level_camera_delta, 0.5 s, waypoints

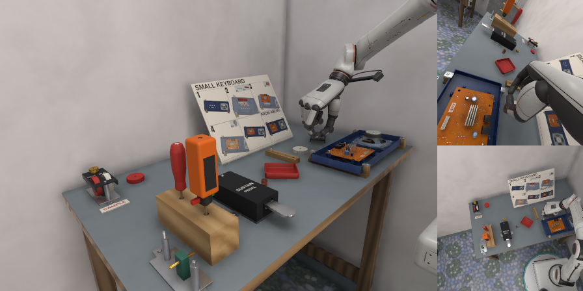R 332 287 866, -2 100 1, -92 -1 -39, 0, tips 25 55 155, 26 77 158, 9 64 89, -15 61 79, -31 59 72. Camera 364, -1 33 94, 100 4 0

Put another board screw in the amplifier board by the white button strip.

R627495479499495498500t501510495i502488493m500501500r500501500l501500500
